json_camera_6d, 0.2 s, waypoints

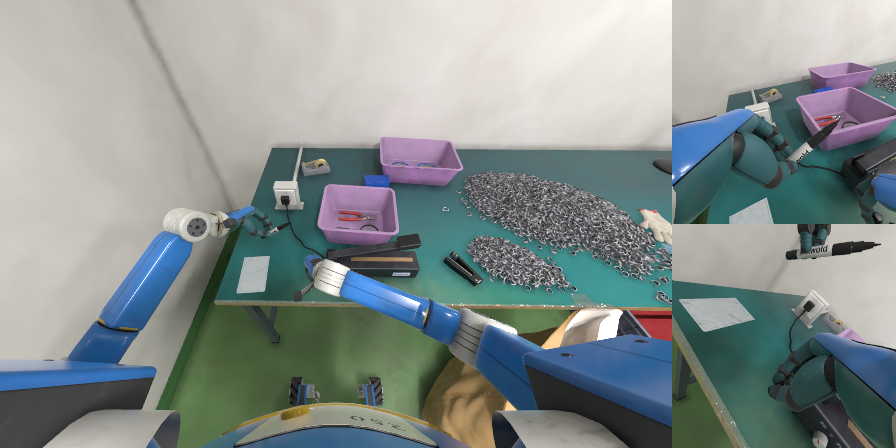R -79 179 735, -11 65 75, -33 -74 59, 4, tips 16 37 123, 21 54 124, 3 59 125. L -206 24 681, 57 54 61, 0 75 -66, 6, tips 16 -38 122, 21 -58 124, 4 -59 124. Base. Head 0 49. Camera 755, 0 -66 -75
{"right": {"position": [-0.079, 0.179, 0.735], "rotation": [-0.937, 0.186, -0.296, -0.332, -0.738, 0.587], "gripper": 0.004, "thumb": [0.016, 0.037, 0.123], "index": [0.021, 0.054, 0.124], "middle": [0.003, 0.059, 0.125]}, "left": {"position": [-0.206, 0.024, 0.681], "rotation": [0.819, -0.380, -0.430, -0.001, 0.749, -0.663], "gripper": 0.006, "thumb": [0.016, -0.038, 0.122], "index": [0.021, -0.058, 0.124], "middle": [0.004, -0.059, 0.124]}, "base": [0.000, 0.000, 0.000], "head": [0.001, 0.850]}

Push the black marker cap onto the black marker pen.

{"right": {"position": [-0.058, 0.120, 0.685], "rotation": [-0.806, 0.179, -0.564, -0.468, -0.775, 0.424], "gripper": 0.000, "thumb": [0.016, 0.051, 0.118], "index": [0.021, 0.047, 0.121], "middle": [0.004, 0.049, 0.121]}, "left": {"position": [-0.202, 0.016, 0.678], "rotation": [0.822, -0.382, -0.421, 0.011, 0.751, -0.660], "gripper": 0.000, "thumb": [0.018, -0.069, 0.105], "index": [0.020, -0.035, 0.112], "middle": [0.005, -0.048, 0.119]}, "base": [0.001, 0.000, 0.000], "head": [0.001, 0.850]}
